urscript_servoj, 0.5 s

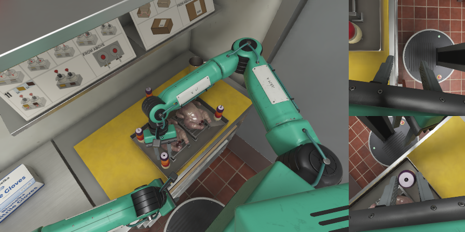R joints 94 35 -98 117 -66 75 -72, 410 -57 182, -37 21 -90, 51 86 0, 34. L joints 84 31 -109 139 -116 55 12, 300 6 91, -7 -43 -90, -98 17 0, 49. Torso joints 736. Base. Camera 212 73 856, 38 -36 -86, -69 -72 0
servoj([1.6400, 0.6082, -1.7164, 2.0376, -1.1481, 1.3017, -1.2631]) # right
rq_move(176) # right
servoj([1.4663, 0.5476, -1.8978, 2.4254, -2.0225, 0.9569, 0.2171]) # left
rq_move(141) # left
set_torso([0.736])
set_base([0.000, 0.000, 0.0000])

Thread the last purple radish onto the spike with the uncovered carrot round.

servoj([1.6016, 0.5995, -1.7708, 2.0304, -1.2121, 1.2493, -1.2764]) # right
rq_move(151) # right
servoj([1.4641, 0.5472, -1.8994, 2.4245, -2.0261, 0.9565, 0.2177]) # left
set_torso([0.737])
set_base([0.000, 0.000, 0.0002])
